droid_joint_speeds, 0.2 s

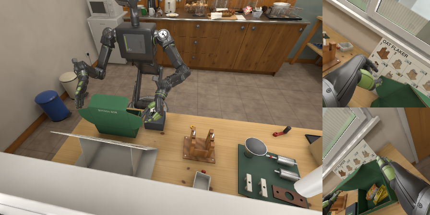R joints 37 14 -10 100 39 -69 81, 620 -101 219, 31 90 -30, 87 -40 -29, 29, tips 56 104 74, 27 143 97, 4 153 102, -18 142 102, -40 123 85. L joints 51 36 -36 78 34 -39 92, 725 238 195, 59 -68 -43, -76 -65 0, 11, tips 15 -28 125, 15 -65 126, 6 -43 75, -10 -41 66, -22 -39 59. Torso joints 346. Base. Camera 1180 422 756, -69 -14 -71, -18 98 -2

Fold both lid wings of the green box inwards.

[0.29, -0.16, -0.01, -0.76, 0.11, 0.41, 0.04, 0.70, 0.000, 0.000, 0.000, 0.000, 0.000, 0.000, 0.000, 0.000, 0.000, 0.000, 0.000, 0.000, 0.000, 0.000, 0.000, 0.00, 0.00, 0.00, 0.00, 0.00, 0.00, 0.00, 0.88, 0.000, 0.000, 0.000, 0.000, 0.000, 0.000, 0.000, 0.000, 0.000, 0.000, 0.000, 0.000, 0.000, 0.000, 0.000, 0.000, 0.000, 0.000, 0.00]
